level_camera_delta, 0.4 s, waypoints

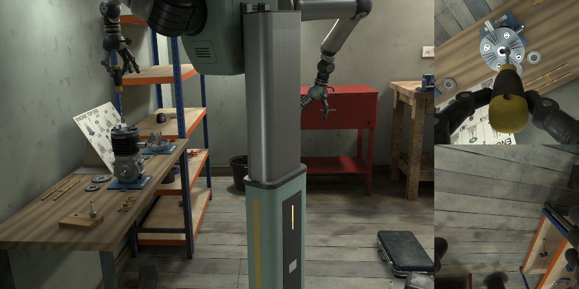R 419 394 1838, -23 96 13, -96 -21 -18, 117, tips 0 -68 145, 23 67 147, 0 67 147, -23 67 147. L -394 129 1579, 0 100 0, -67 0 -74, 25, tips 0 24 144, 23 -81 144, 0 -19 146, -23 -79 145. Base. Camera 596, -1 27 96, 100 5 0

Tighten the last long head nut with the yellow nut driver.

R500500500500500500501t500499500i500499500m500500500r500499500 L484500489501401500485t500474489i500500500m500538478r500500500
